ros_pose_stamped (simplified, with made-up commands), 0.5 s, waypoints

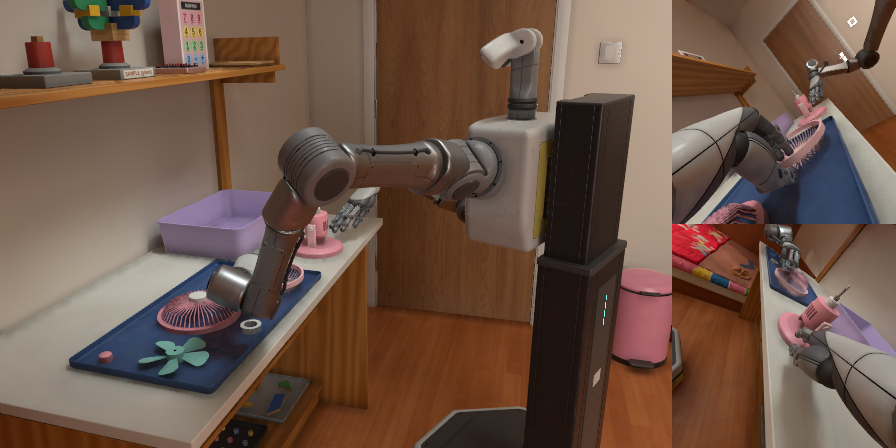R 573 -53 26, 0 0 -100, 10 99 0, 39, tips 30 105 101, 29 155 104, 5 166 110, -19 157 105. L 452 476 39, 37 -49 -79, -48 63 -62, 18, tips 16 -33 134, 25 -66 136, 7 -68 135, -11 -44 71. Base. Camera -539 1296 594, 64 -70 -30, -74 -67 -3
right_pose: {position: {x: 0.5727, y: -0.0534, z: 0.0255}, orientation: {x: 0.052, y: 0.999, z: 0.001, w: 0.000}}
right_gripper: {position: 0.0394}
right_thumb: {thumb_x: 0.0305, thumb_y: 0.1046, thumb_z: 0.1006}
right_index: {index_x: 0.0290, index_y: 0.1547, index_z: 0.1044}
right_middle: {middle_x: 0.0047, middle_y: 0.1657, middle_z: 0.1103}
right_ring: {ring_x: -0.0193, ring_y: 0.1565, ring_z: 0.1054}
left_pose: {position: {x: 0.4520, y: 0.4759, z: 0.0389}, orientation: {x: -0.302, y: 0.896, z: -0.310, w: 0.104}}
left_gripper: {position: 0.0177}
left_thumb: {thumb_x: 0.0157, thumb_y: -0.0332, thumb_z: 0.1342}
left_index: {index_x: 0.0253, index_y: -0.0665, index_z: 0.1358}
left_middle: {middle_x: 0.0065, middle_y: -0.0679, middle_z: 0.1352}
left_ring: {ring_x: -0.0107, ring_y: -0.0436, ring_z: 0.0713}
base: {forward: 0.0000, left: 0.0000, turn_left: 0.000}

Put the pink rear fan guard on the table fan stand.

right_pose: {position: {x: 0.5726, y: -0.0534, z: 0.0256}, orientation: {x: 0.052, y: 0.999, z: 0.001, w: 0.000}}
right_gripper: {position: 0.0396}
right_thumb: {thumb_x: 0.0304, thumb_y: 0.1038, thumb_z: 0.1011}
right_middle: {middle_x: 0.0049, middle_y: 0.1660, middle_z: 0.1098}
right_ring: {ring_x: -0.0187, ring_y: 0.1559, ring_z: 0.1057}
left_pose: {position: {x: 0.4522, y: 0.4762, z: 0.0391}, orientation: {x: -0.302, y: 0.896, z: -0.310, w: 0.104}}
left_gripper: {position: 0.0000}
left_thumb: {thumb_x: 0.0174, thumb_y: -0.0413, thumb_z: 0.1342}
left_index: {index_x: 0.0254, index_y: -0.0546, index_z: 0.1356}
left_middle: {middle_x: 0.0066, middle_y: -0.0579, middle_z: 0.1353}
left_ring: {ring_x: -0.0107, ring_y: -0.0436, ring_z: 0.0714}
base: {forward: -0.0001, left: 0.0002, turn_left: 0.000}
